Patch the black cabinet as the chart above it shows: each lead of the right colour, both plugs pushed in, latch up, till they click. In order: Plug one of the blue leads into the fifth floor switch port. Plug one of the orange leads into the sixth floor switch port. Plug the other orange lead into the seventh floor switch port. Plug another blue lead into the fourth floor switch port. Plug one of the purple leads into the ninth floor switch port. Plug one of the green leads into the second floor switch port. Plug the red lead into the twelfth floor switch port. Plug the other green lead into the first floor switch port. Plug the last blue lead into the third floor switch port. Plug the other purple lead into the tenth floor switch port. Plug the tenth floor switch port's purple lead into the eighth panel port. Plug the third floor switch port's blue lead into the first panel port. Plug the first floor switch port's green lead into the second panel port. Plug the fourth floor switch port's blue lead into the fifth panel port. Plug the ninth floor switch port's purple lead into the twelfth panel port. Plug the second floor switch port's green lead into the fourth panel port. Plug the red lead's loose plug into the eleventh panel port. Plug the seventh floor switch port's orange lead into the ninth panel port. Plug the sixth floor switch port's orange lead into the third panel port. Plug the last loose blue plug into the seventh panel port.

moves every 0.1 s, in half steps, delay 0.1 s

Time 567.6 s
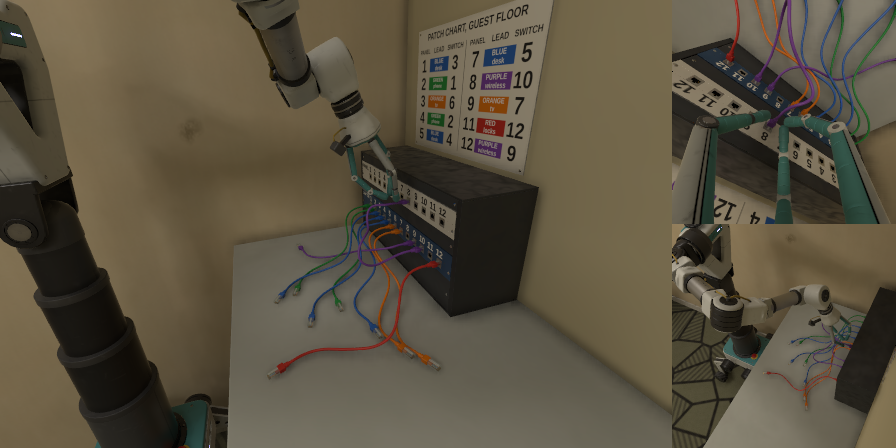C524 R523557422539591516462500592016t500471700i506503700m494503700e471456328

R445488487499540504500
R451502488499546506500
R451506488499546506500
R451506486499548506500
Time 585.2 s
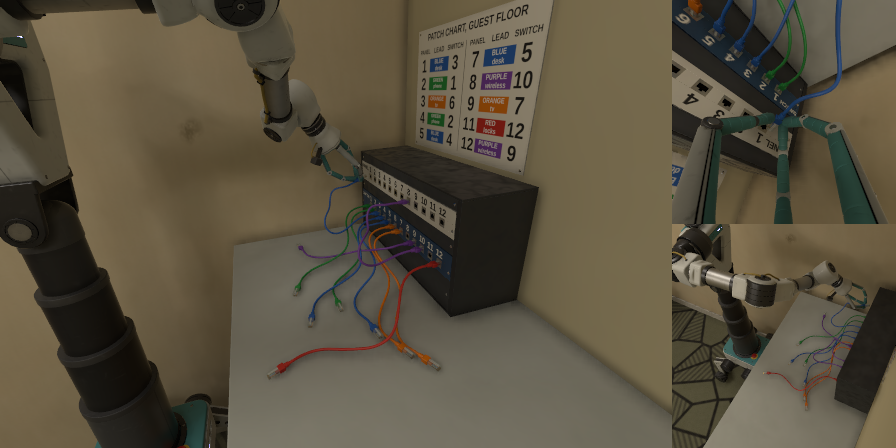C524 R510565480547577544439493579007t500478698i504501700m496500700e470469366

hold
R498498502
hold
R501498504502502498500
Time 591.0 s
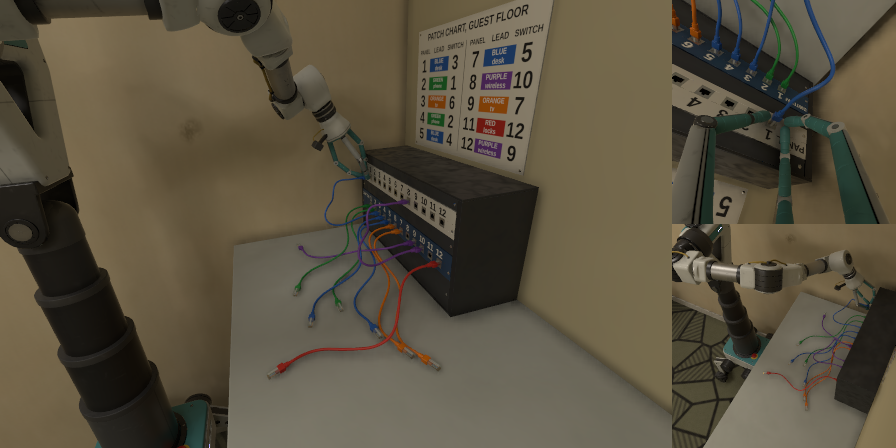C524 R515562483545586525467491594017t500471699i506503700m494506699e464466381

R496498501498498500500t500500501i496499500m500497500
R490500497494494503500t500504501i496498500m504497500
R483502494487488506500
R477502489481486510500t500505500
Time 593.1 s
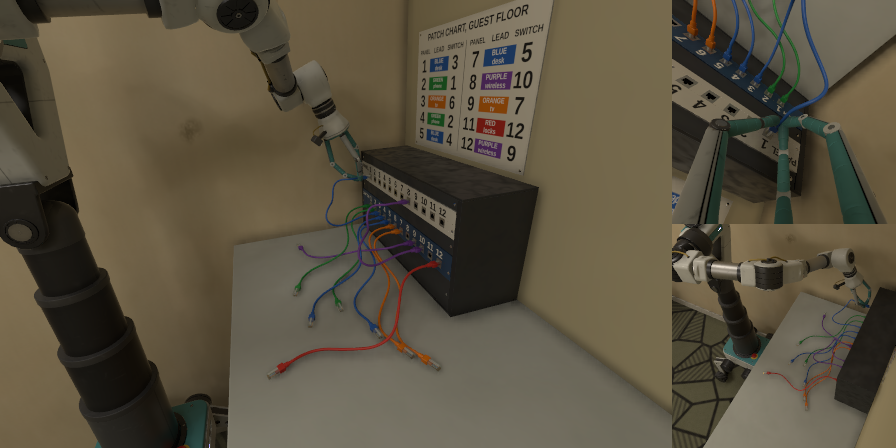C524 R511564480538591517458500591001t500487699i504500700m497501700e463466383

R517496506
R519496507
R521496507m549472464
R525494507
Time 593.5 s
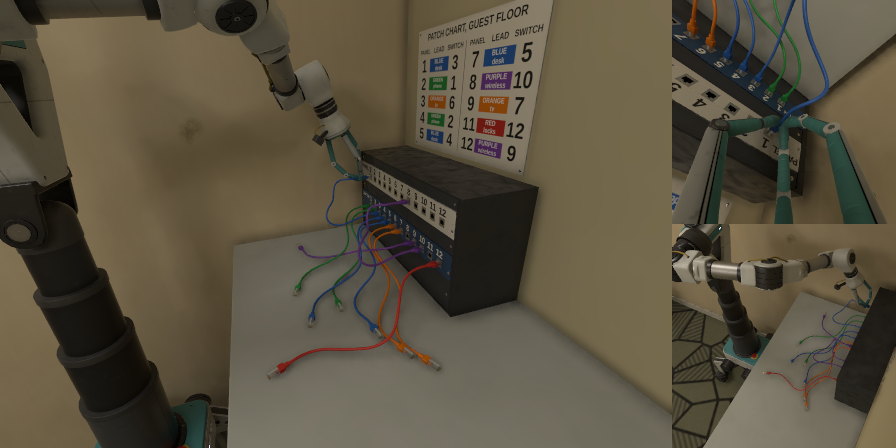C524 R512564480537591517458500591000t500487698i504500700m498501700e462467384

R523494507
R523492507t500539481
hold
hold
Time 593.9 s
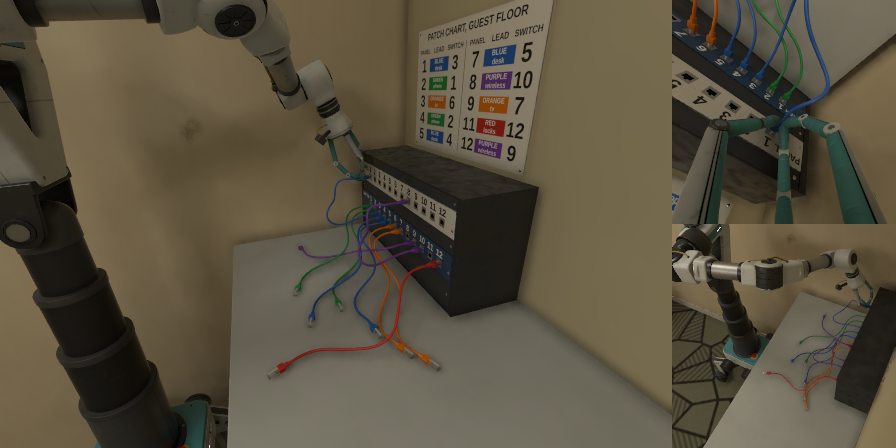C524 R513564480537591517458500591000t500487698i504500700m498501700e462468385

R516494504
R510496503e500492500
R504496503
R500496502
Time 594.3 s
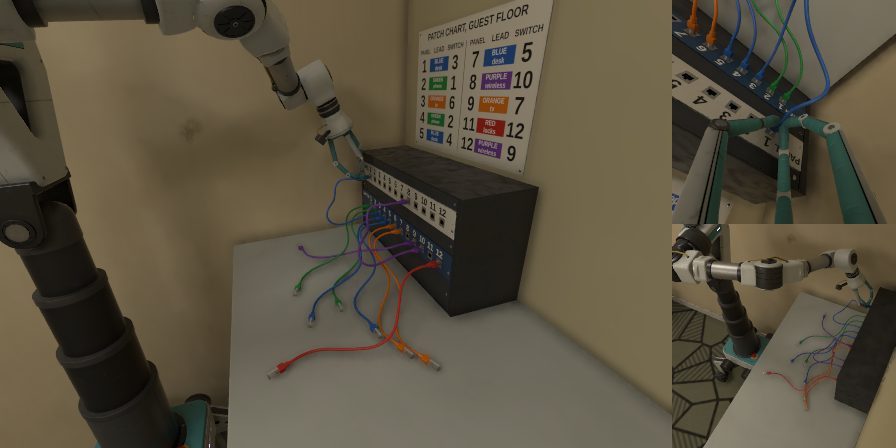C524 R513564480537591517458500591000t500487698i504500699m498501700e462467385

R496496499
R496496499
hold
hold
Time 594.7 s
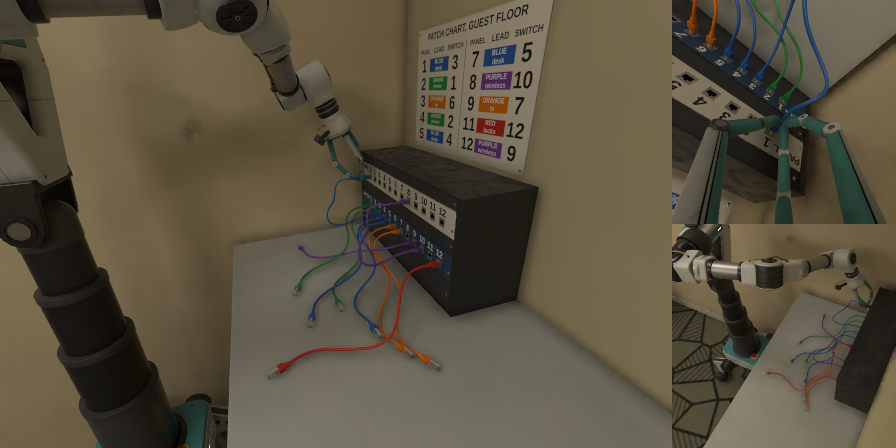C524 R513564480538591517458500591000t500487698i504500700m498501700e462466384

hold
Rt500487500i502503500m497502500
Rt500489499
Rt500489498i502504500
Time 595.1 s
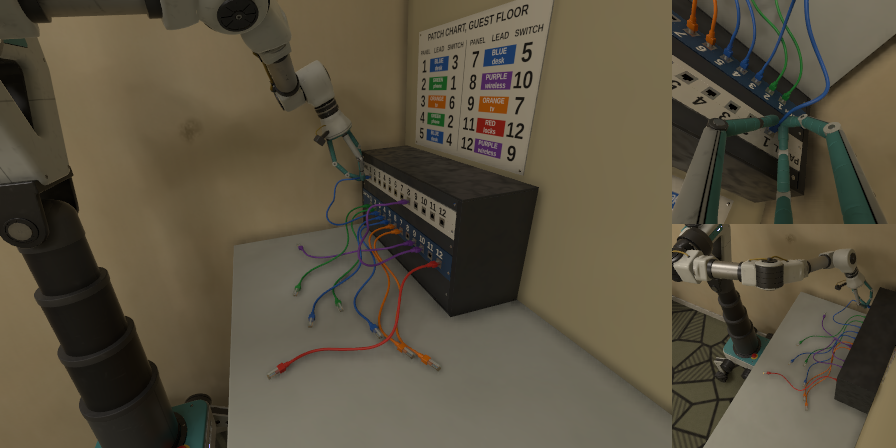C524 R513563481538591517458500591009t500479698i505501700m495502700e462466384

R496498499t500489500
Rt500494502
Rt500498503
hold
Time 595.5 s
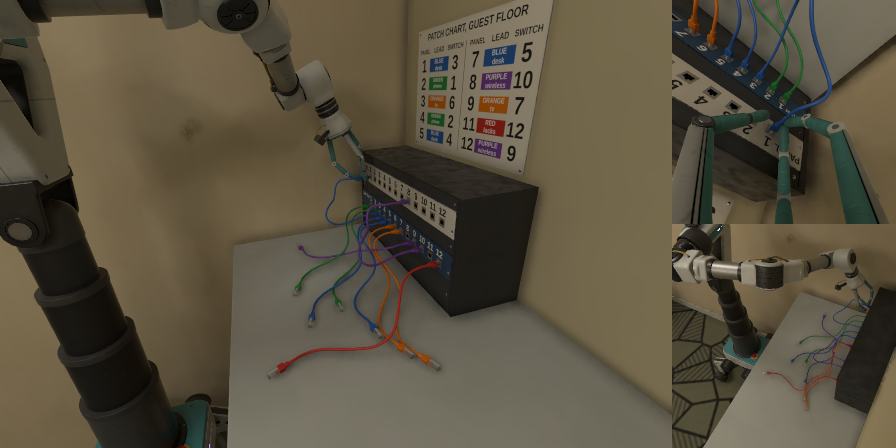C524 R513563480538591517458500591017t500470699i506503700m494503700e463465384

Rt500501500
Rt500501500
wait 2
R482480500
R468462496500502500500
R454450482500510500500
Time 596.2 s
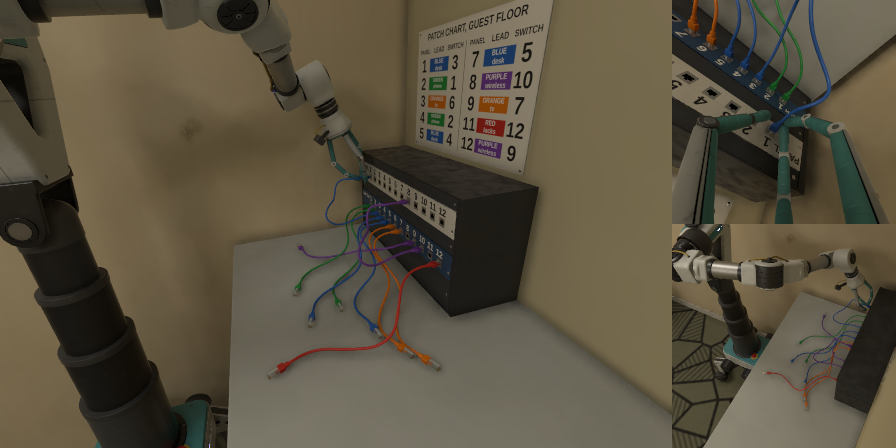C524 R512563480538591517458500591016t500471700i506503700m494503700e463465384

R450454467500520502500
R454472454499532504500e502462482
R461490446499542506500e500470486
R465506441499546506500e502482488
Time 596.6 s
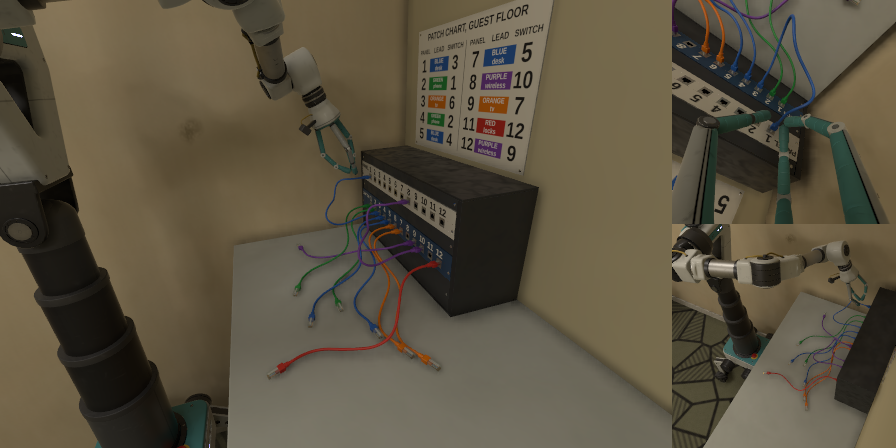C524 R504556474539591513469500595016t500471700i506503700m494503700e463456379

R468516437499548506500
R470524438499548506500
R470530438499548506500
R470534438501548506500
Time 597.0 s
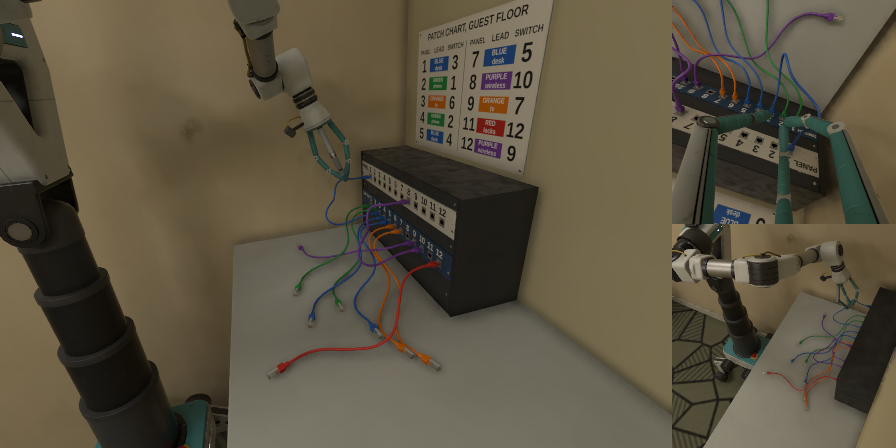C524 R500558464538592503493499600016t500471700i506503700m494503700e464455377

R468536437501546504500
R468536437501546504500
R470536438501546504500e509510481
R470538436501548506500e509510477
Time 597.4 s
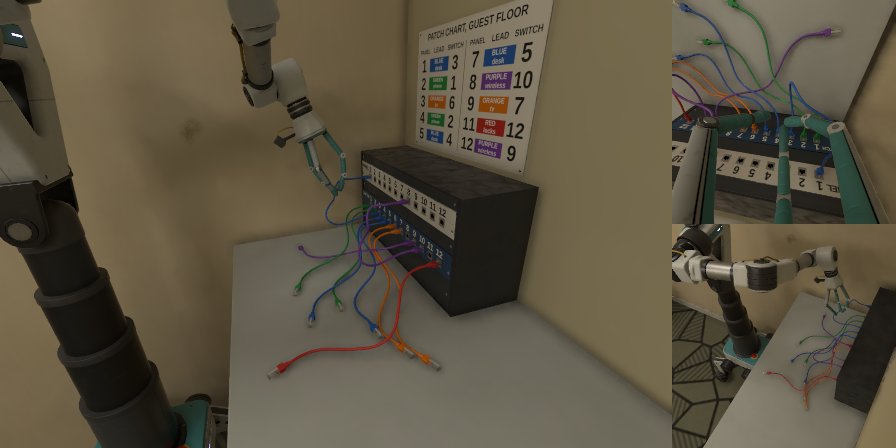C524 R494565451534594493524498597016t500471700i506503700m494503700e466457372

R470538436501548506500
R470538436503548504500
R470536436503548504500
R470536436504548503500
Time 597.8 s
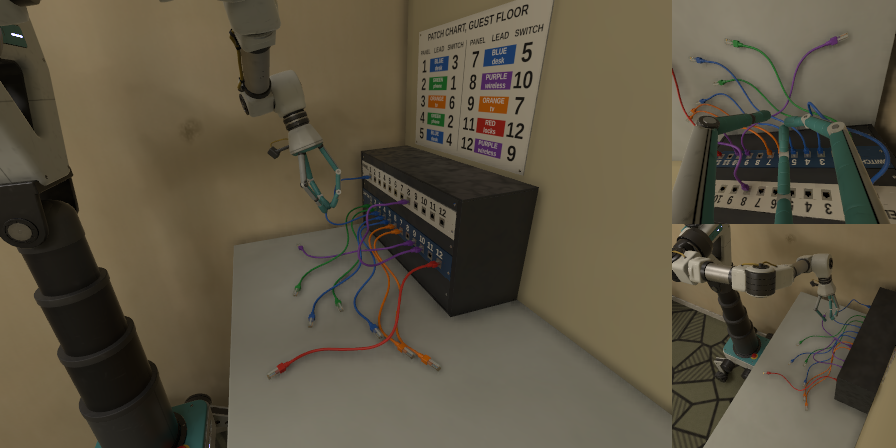C524 R490571441529595487548498588016t500471700i506503700m494503700e468459369

R470536434503548504500
R470538436504546503500e511514461
R472538434504546503500
R470538434504546503500
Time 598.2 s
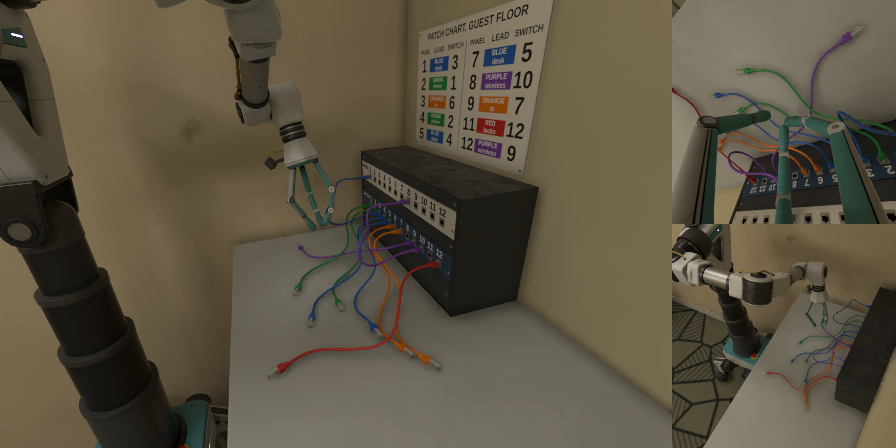C524 R484579428522596481573497569016t500471700i506503700m494503700e470462361

R470536434506548503500
R470538434506548503500
R470538434506548503500
R470536434504546501500
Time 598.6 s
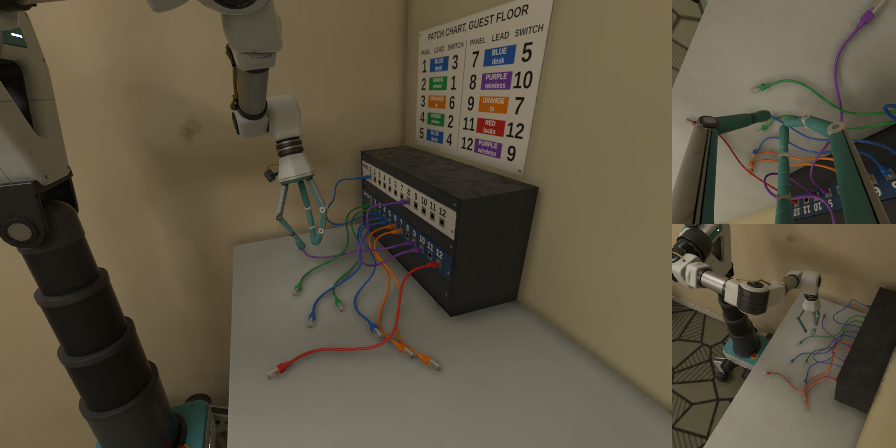C524 R480585417516597479587496549016t500471700i506503700m494503700e472465355

R470536436504546501500e505516446
R475530444504538501500e504514454
R479522457504530501500
R487510476502518500500
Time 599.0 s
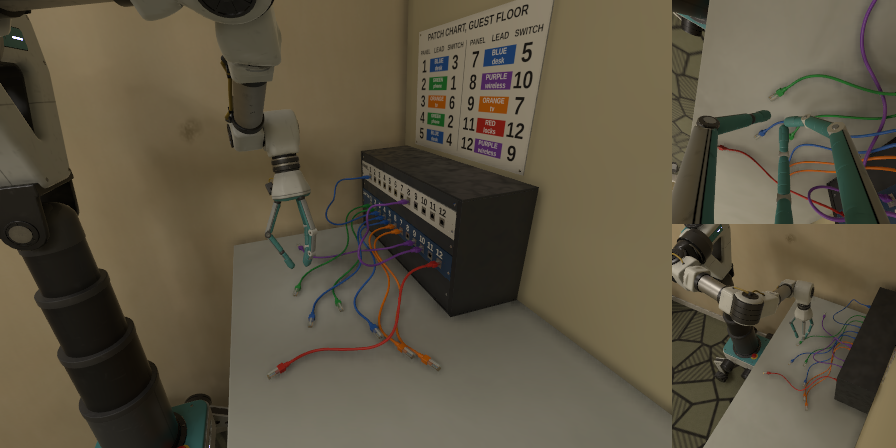C524 R475592405509597479598496522016t500471700i506503700m494503700e473469344

hold
hold
hold
hold
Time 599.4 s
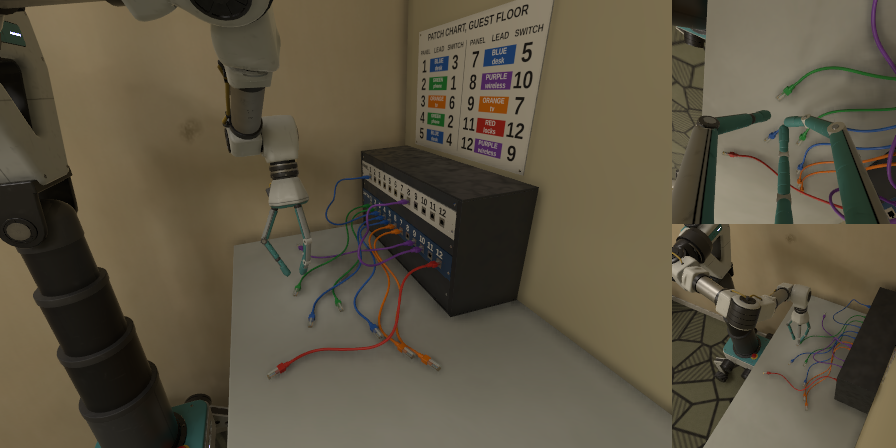C524 R474593403508597479599496516016t500471700i506503700m494503700e473470343

R496510514500504498500
R495526524500510498500
R492542533500514498500
R493550535500516498500
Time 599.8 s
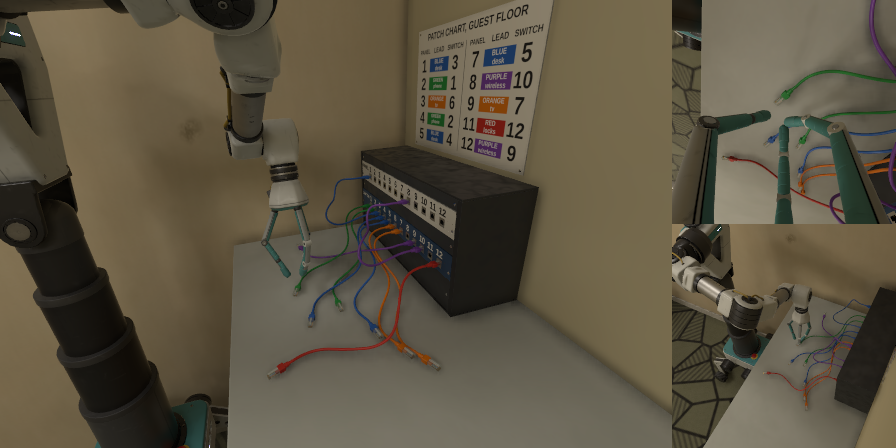C524 R473597405507597478599495511016t500471700i506503700m494503700e473473346

R492548529
R494542517500508500500
R497526510
hold
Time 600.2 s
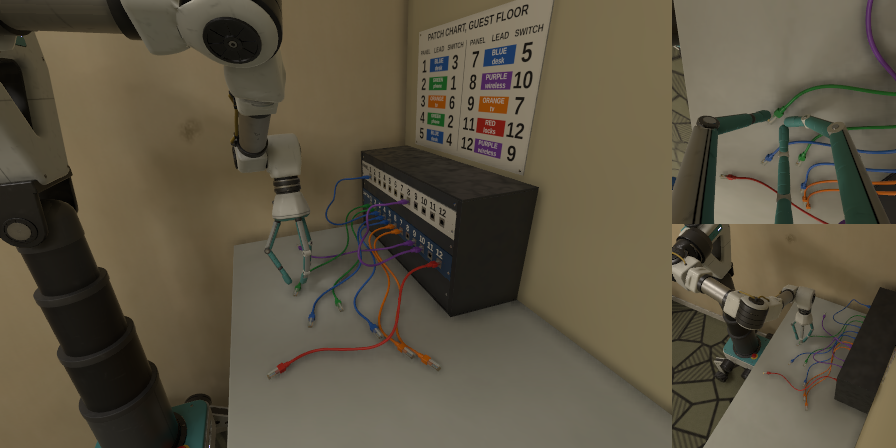C524 R472604409506597478600495506016t500471700i506503700m494503700e473479350

hold
hold
R496504499502498498500
R496512499504498499500e500518482
R496518497506496499500e499532474
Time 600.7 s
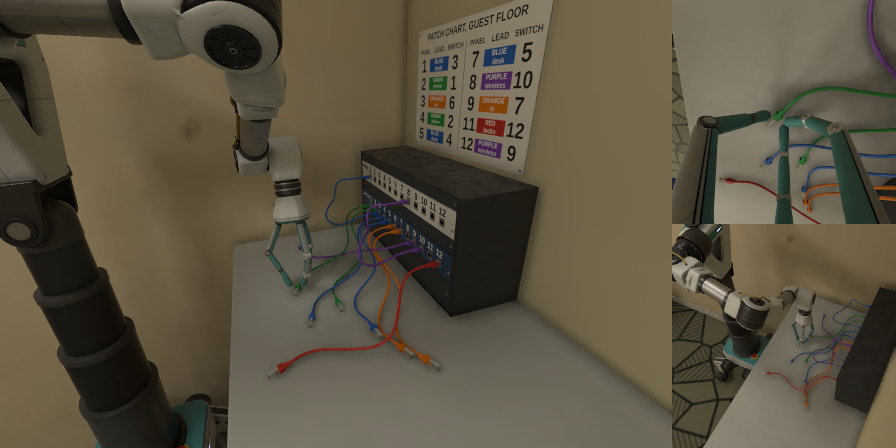C524 R472605409507597479600495506016t500471700i506503700m494503700e473481350

R496518499e499532476
R498510500e499526480
Re499512490
Rt500499500
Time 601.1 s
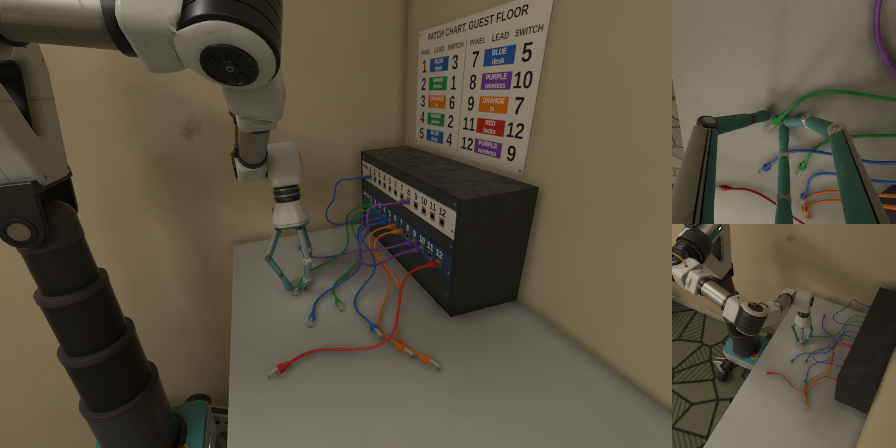C524 R472608409507598481600494508015t500472699i506503700m494503700e473485347

hold
Rt500498501
hold
Rt500504501i496498500m504498500
Rt500505500
Rt500505500
